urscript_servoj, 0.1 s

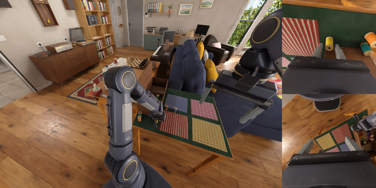R joints -57 30 -17 51 -7 113 39, 377 10 438, 0 0 -100, 0 100 0, 110. L joints 4 23 -1 122 -66 27 74, 440 279 44, 31 14 -94, -41 91 0, 42. Torso joints 403. Base. Head 44 40. Camera 33 60 686, 55 53 -65, 70 -72 0
servoj([-0.9919, 0.5206, -0.2995, 0.8912, -0.1263, 1.9789, 0.6757]) # right
rq_move(0) # right
servoj([0.0761, 0.4033, -0.0238, 2.1339, -1.1484, 0.4656, 1.2866]) # left
rq_move(158) # left
set_torso([0.403])
set_base([0.000, 0.000, 0.0000])
set_head([0.7686, 0.7056])

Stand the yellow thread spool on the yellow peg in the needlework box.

servoj([0.0660, 0.4254, -0.0457, 2.1379, -1.1918, 0.4427, 1.3307]) # left
set_base([0.000, 0.000, -0.0001])
